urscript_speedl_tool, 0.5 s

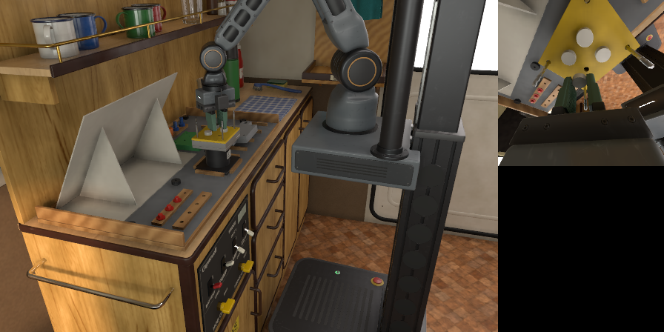R -99 384 1067, -1 100 0, 85 0 52, 21. Base. Camera 1341, -1 44 90, 100 2 0

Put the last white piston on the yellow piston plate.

speedl(in_tool([-0.001, 0.016, 0.000, 0.00, -0.01, 0.13]), a=5)
rq_move(209)
set_base([0.000, 0.000, 0.000])
